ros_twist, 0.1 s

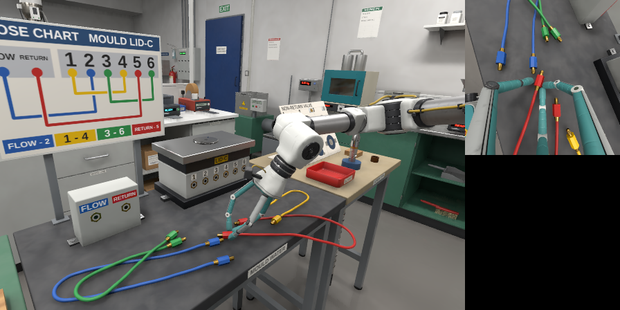R 503 122 20, 32 42 -85, 80 -61 0, 16, tips 0 -29 199, 6 3 200, -6 4 199. Base. Camera 18 479 429, 77 -55 -32, -57 -82 4

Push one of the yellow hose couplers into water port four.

twist: {linear: {x: 0.021, y: -0.049, z: 0.066}, angular: {x: 0.01, y: 0.01, z: 0.31}}
gripper: {position: 0.015}
thumb: {thumb_x: 0.000, thumb_y: 0.000, thumb_z: 0.000}
index: {index_x: 0.000, index_y: 0.000, index_z: 0.000}
middle: {middle_x: 0.000, middle_y: 0.000, middle_z: 0.000}
cmd_vel: {linear: {x: 0.000, y: 0.000}, angular: {z: 0.00}}
